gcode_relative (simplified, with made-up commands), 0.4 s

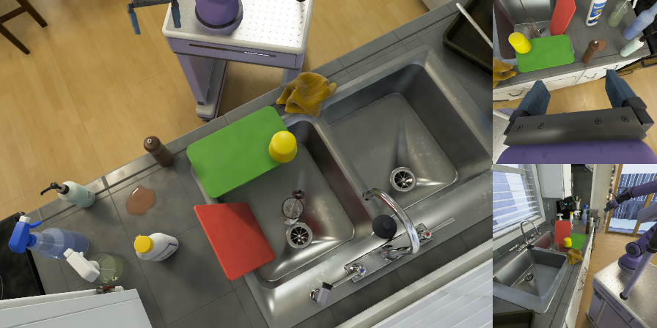R 613 -101 580, 73 24 -64, 49 -83 26, 94. Camera 1155 278 1399, -26 -10 -96, -18 98 -5

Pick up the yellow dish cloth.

G91 G1 X-1.8 Y16.2 Z-9.5 A0.3 B0.5 C1.5 S94.0
